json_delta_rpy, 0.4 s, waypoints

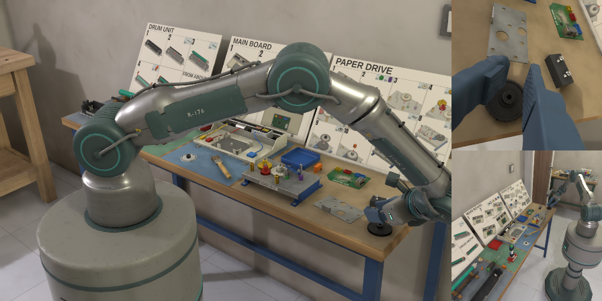R 279 -541 50, 62 53 -58, 72 -68 15, 21. Base. Camera -778 -559 741, 83 31 -46, 33 -94 -6

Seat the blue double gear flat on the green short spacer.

{"arm": {"position": {"x": 62.4, "y": 74.3, "z": 54.7}, "rotation": {"roll": 1.4, "pitch": 15.1, "yaw": -8.7}, "grip": 0.39}}
